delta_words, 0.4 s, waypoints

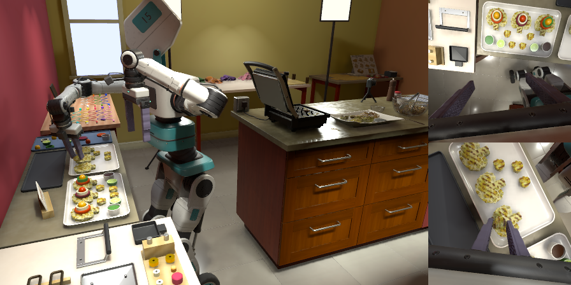R -621 569 1390, 7 95 29, 97 0 -24, 33. L -269 371 1122, 0 100 0, -57 0 82, 128. Base. Camera 648, 0 34 94, 100 0 0

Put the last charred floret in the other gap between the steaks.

R right 33 down 3 away 45 cw 37 close 1 L right 0 B500500500
